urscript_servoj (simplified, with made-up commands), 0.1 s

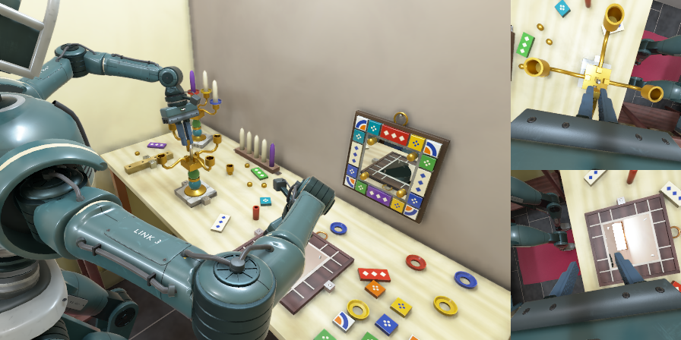R joints 90 77 -100 101 -68 71 -71, 417 -334 152, 0 42 -91, 100 0 0, 67. L joints 104 43 -108 94 110 -70 137, 493 161 208, 0 -27 -96, -100 0 0, 11. Torso joints 404. Base. Camera 2 -711 707, 57 63 -53, 74 -67 1
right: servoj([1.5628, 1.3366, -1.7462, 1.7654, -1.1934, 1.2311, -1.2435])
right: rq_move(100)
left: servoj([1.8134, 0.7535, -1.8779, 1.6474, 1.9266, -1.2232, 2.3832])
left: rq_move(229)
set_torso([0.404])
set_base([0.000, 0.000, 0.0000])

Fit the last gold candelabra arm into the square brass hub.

left: servoj([1.7960, 0.7493, -1.8864, 1.6511, 1.9072, -1.2080, 2.3899])
left: rq_move(255)
